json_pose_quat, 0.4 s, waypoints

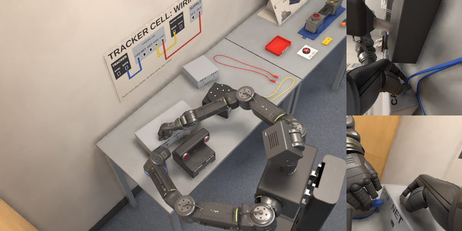R 695 -65 87, 27 55 -79, 84 26 47, 0, tips 13 39 99, 14 45 106, 5 36 58, -8 34 51, -18 34 46. L 657 5 44, 50 -25 -83, 41 91 -3, 0, tips 13 -31 105, 13 -49 105, 6 -36 63, -9 -33 56, -18 -33 50. Base. Camera 12 752 1663, 35 -49 -79, -88 -45 -11
{"right": {"position": [0.695, -0.065, 0.087], "rotation": [0.039, -0.516, -0.793, -0.321], "gripper": 0.000, "thumb": [0.013, 0.039, 0.099], "index": [0.014, 0.045, 0.106], "middle": [0.005, 0.036, 0.058], "ring": [-0.008, 0.034, 0.051], "little": [-0.018, 0.034, 0.046]}, "left": {"position": [0.657, 0.005, 0.044], "rotation": [0.281, 0.198, 0.936, -0.073], "gripper": 0.000, "thumb": [0.013, -0.031, 0.105], "index": [0.013, -0.049, 0.105], "middle": [0.006, -0.036, 0.063], "ring": [-0.009, -0.033, 0.056], "little": [-0.018, -0.033, 0.050]}, "base": [0.000, 0.000, 0.000]}

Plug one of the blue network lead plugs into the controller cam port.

{"right": {"position": [0.695, -0.065, 0.080], "rotation": [0.041, -0.518, -0.794, -0.317], "thumb": [0.012, 0.030, 0.104], "index": [0.014, 0.044, 0.106], "middle": [0.005, 0.037, 0.062], "ring": [-0.009, 0.033, 0.055], "little": [-0.018, 0.033, 0.050]}, "left": {"position": [0.658, 0.004, 0.043], "thumb": [0.014, -0.045, 0.101], "index": [0.015, -0.037, 0.101], "middle": [0.006, -0.036, 0.061], "ring": [-0.009, -0.033, 0.054], "little": [-0.018, -0.033, 0.049]}}
